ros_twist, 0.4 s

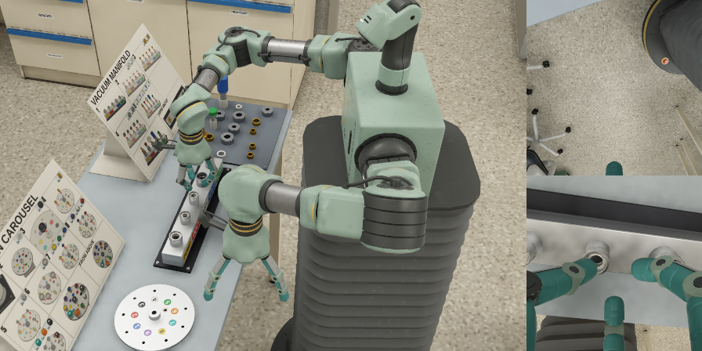R 477 -120 962, 0 0 -100, -57 -82 0, 33, tips 0 -25 146, 21 12 147, -21 12 147. L 326 361 1162, 0 0 -100, 0 -100 0, 142, tips 0 82 147, 71 -41 147, -71 -41 147. Base. Camera 298 1178 2190, 0 -73 -68, -100 -1 1

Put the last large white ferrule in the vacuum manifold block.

right_twist: {linear: {x: -0.052, y: -0.219, z: 0.004}, angular: {x: 0.00, y: 0.00, z: -0.41}}
right_gripper: {position: 0.034}
right_thumb: {thumb_x: 0.000, thumb_y: 0.000, thumb_z: 0.000}
right_index: {index_x: 0.000, index_y: 0.000, index_z: 0.000}
right_middle: {middle_x: 0.000, middle_y: 0.000, middle_z: 0.000}
left_twist: {linear: {x: 0.000, y: -0.002, z: 0.001}, angular: {x: 0.00, y: 0.00, z: 0.00}}
left_gripper: {position: 0.142}
left_thumb: {thumb_x: 0.000, thumb_y: 0.000, thumb_z: 0.000}
left_index: {index_x: 0.000, index_y: 0.000, index_z: 0.000}
left_middle: {middle_x: 0.000, middle_y: 0.000, middle_z: 0.000}
cmd_vel: {linear: {x: 0.000, y: 0.000}, angular: {z: 0.000}}
